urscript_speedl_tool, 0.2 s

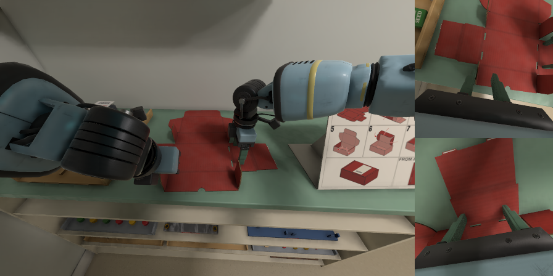R 111 365 353, -1 100 -1, 2 -1 -100, 80. L -111 295 231, 1 85 52, 100 0 -3, 34. Base. Camera 380, 0 65 76, 100 0 0

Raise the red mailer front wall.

speedl(in_tool([0.034, 0.035, 0.002, 0.00, -0.01, 0.11]), a=5) # right
rq_move(70) # right
speedl(in_tool([-0.011, 0.027, -0.001, 0.02, 0.30, 0.01]), a=5) # left
rq_move(176) # left
set_base([0.000, 0.000, 0.00])
